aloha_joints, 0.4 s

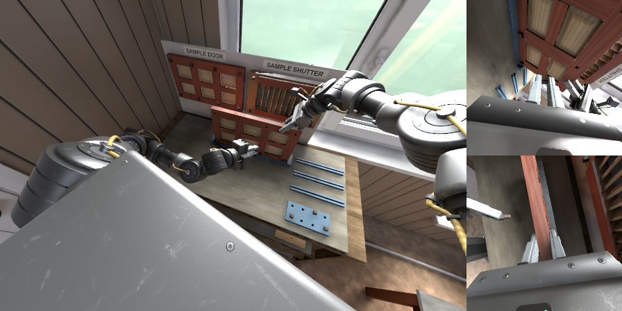R joints 98 -16 -134 42 -21 51 -100, 629 137 238, -11 49 -87, 97 23 0, 22. L joints 31 50 -84 132 48 -51 -47, 492 194 187, 87 -29 -39, 43 11 89, 13. Torso joints 762. Base. Head 34 54. Camera 108 41 708, 48 33 -81, 56 -83 0
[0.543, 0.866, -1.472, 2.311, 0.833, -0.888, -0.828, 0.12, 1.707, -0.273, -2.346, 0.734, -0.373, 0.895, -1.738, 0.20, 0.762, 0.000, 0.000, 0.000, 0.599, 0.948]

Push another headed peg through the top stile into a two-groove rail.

[0.456, 1.027, -1.416, 2.211, 0.935, -0.516, -0.911, 0.00, 1.689, -0.285, -2.358, 0.709, -0.372, 0.906, -1.738, 0.00, 0.761, 0.000, 0.000, 0.000, 0.598, 0.948]
